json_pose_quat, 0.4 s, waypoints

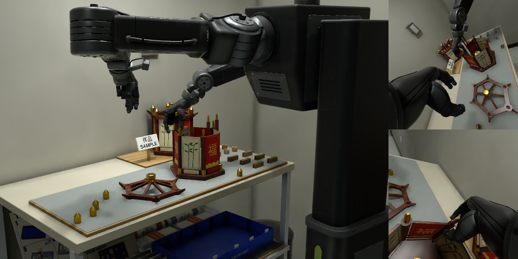R 593 36 158, -9 10 -99, 78 63 -1, 14, tips 13 20 104, 12 59 105, 5 36 60, -8 34 54, -18 33 50. L 450 275 284, 0 -1 -100, -76 65 0, 43, tips 12 -11 104, 20 -67 105, 6 -67 105, -8 -34 55, -18 -33 50. Base. Camera -704 883 507, 79 -57 -22, -58 -81 0
{"right": {"position": [0.593, 0.036, 0.158], "rotation": [0.061, -0.428, -0.901, -0.024], "gripper": 0.014, "thumb": [0.013, 0.020, 0.104], "index": [0.012, 0.059, 0.105], "middle": [0.005, 0.036, 0.060], "ring": [-0.008, 0.034, 0.054], "little": [-0.018, 0.033, 0.050]}, "left": {"position": [0.450, 0.275, 0.284], "rotation": [0.000, 0.416, -0.909, 0.003], "gripper": 0.043, "thumb": [0.012, -0.011, 0.104], "index": [0.020, -0.067, 0.105], "middle": [0.006, -0.067, 0.105], "ring": [-0.008, -0.034, 0.055], "little": [-0.018, -0.033, 0.050]}, "base": [0.000, 0.000, 0.000]}

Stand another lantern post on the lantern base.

{"right": {"position": [0.606, 0.002, 0.199], "rotation": [0.060, -0.464, -0.883, -0.026], "gripper": 0.015, "index": [0.012, 0.058, 0.105], "middle": [0.005, 0.036, 0.061], "ring": [-0.008, 0.034, 0.055]}, "left": {"thumb": [0.013, -0.012, 0.104]}}
